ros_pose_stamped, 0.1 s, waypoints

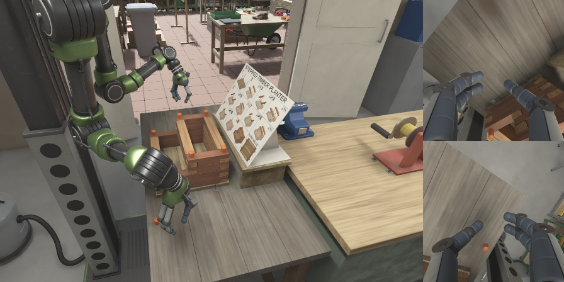R 257 -430 972, -6 -21 -98, -81 -56 17, 35, tips 0 -27 145, 12 26 146, -12 26 146. L 394 338 992, 0 -1 -100, 70 -71 0, 35, tips 0 27 145, 12 -25 146, -12 -26 146. Base. Camera 230 -921 1626, 21 78 -59, 97 -25 1
right_pose: {position: {x: 0.2575, y: -0.4298, z: 0.9716}, orientation: {x: 0.884, y: -0.455, z: 0.021, w: 0.109}}
right_gripper: {position: 0.0354}
right_thumb: {thumb_x: 0.0000, thumb_y: -0.0268, thumb_z: 0.1453}
right_index: {index_x: 0.0115, index_y: 0.0257, index_z: 0.1461}
right_middle: {middle_x: -0.0115, middle_y: 0.0257, middle_z: 0.1463}
left_pose: {position: {x: 0.3940, y: 0.3385, z: 0.9924}, orientation: {x: 0.925, y: 0.379, z: -0.002, w: 0.002}}
left_gripper: {position: 0.0350}
left_thumb: {thumb_x: 0.0000, thumb_y: 0.0266, thumb_z: 0.1454}
left_index: {index_x: 0.0115, index_y: -0.0253, index_z: 0.1461}
left_middle: {middle_x: -0.0115, middle_y: -0.0256, middle_z: 0.1464}
base: {forward: 0.0000, left: 0.0000, turn_left: 0.000}

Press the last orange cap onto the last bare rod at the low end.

right_pose: {position: {x: 0.2170, y: -0.4420, z: 0.9453}, orientation: {x: 0.891, y: -0.443, z: 0.012, w: 0.098}}
right_gripper: {position: 0.0348}
right_thumb: {thumb_x: 0.0000, thumb_y: -0.0270, thumb_z: 0.1454}
right_index: {index_x: 0.0115, index_y: 0.0253, index_z: 0.1462}
right_middle: {middle_x: -0.0115, middle_y: 0.0260, middle_z: 0.1464}
left_pose: {position: {x: 0.3942, y: 0.3389, z: 0.9925}, orientation: {x: 0.924, y: 0.383, z: -0.003, w: -0.001}}
left_thumb: {thumb_x: 0.0000, thumb_y: 0.0267, thumb_z: 0.1449}
left_index: {index_x: 0.0115, index_y: -0.0256, index_z: 0.1462}
left_middle: {middle_x: -0.0115, middle_y: -0.0256, middle_z: 0.1465}
base: {forward: -0.0001, left: 0.0000, turn_left: 0.000}
